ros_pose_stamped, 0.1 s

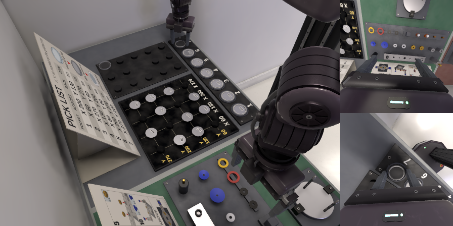R 174 -443 26, 0 0 -100, -70 71 0, 55. L 417 285 237, 0 0 -100, 0 100 0, 110. Base. Camera 658 396 742, -28 -55 -79, -88 47 -2
right_pose: {position: {x: 0.1743, y: -0.4426, z: 0.0256}, orientation: {x: -0.381, y: 0.925, z: 0.001, w: 0.000}}
right_gripper: {position: 0.0552}
left_pose: {position: {x: 0.4171, y: 0.2849, z: 0.2365}, orientation: {x: 0.000, y: -1.000, z: 0.000, w: 0.001}}
left_gripper: {position: 0.1100}
base: {forward: 0.0000, left: 0.0000, turn_left: 0.000}

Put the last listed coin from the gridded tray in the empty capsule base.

right_pose: {position: {x: 0.1772, y: -0.4394, z: 0.0364}, orientation: {x: -0.381, y: 0.925, z: 0.000, w: 0.000}}
left_pose: {position: {x: 0.4171, y: 0.2848, z: 0.2366}, orientation: {x: 0.000, y: -1.000, z: 0.001, w: 0.001}}
base: {forward: -0.0001, left: -0.0002, turn_left: 0.000}
